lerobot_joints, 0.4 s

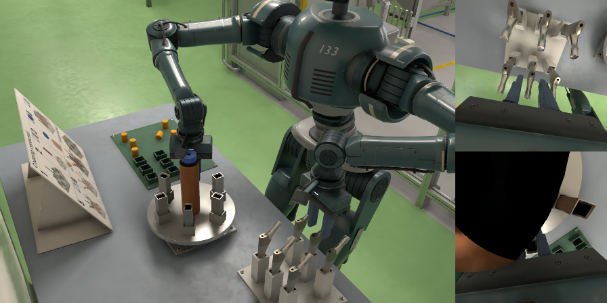R joints 87 35 -106 109 -98 75 -158, 406 -116 102, 0 0 -100, 81 -59 0, 19. L joints 112 71 -122 133 -93 77 -126, 327 275 168, 1 0 -100, -11 -99 0, 33. Torso joints 457. Base. Camera 945 751 895, -50 -65 -57, -80 60 1
{"right_j1.pos": 87.0, "right_j2.pos": 34.9, "right_j3.pos": -105.6, "right_j4.pos": 109.0, "right_j5.pos": -98.2, "right_j6.pos": 74.6, "right_j7.pos": -158.4, "right_grip.pos": 18, "left_j1.pos": 111.7, "left_j2.pos": 71.2, "left_j3.pos": -122.1, "left_j4.pos": 132.9, "left_j5.pos": -93.3, "left_j6.pos": 76.8, "left_j7.pos": -125.9, "left_grip.pos": 30, "t1.pos": 456.6, "forward.pos": 0.0, "left.pos": 0.0, "turn_left.pos": 0.0}

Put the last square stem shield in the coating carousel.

{"right_j1.pos": 88.6, "right_j2.pos": 35.4, "right_j3.pos": -104.5, "right_j4.pos": 110.2, "right_j5.pos": -96.6, "right_j6.pos": 76.1, "right_j7.pos": -158.3, "right_grip.pos": 29, "left_j1.pos": 107.2, "left_j2.pos": 70.3, "left_j3.pos": -123.9, "left_j4.pos": 132.0, "left_j5.pos": -98.2, "left_j6.pos": 73.0, "left_j7.pos": -124.8, "left_grip.pos": 30, "t1.pos": 456.5, "forward.pos": -0.2, "left.pos": 0.0, "turn_left.pos": 0.0}
